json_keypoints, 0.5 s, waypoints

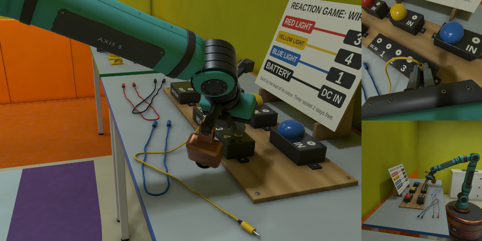R 635 13 76, 53 35 -77, 56 -83 0, 10. Camera 174 -626 418, 41 83 -39, 90 -44 1
{"arm": {"points": [570.8, -29.0, 168.0, 626.4, 26.1, 75.8, 643.3, 0.8, 75.9]}}

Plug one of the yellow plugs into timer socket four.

{"arm": {"points": [572.3, -28.3, 166.5, 629.7, 22.0, 73.4, 640.8, 5.4, 73.4]}}
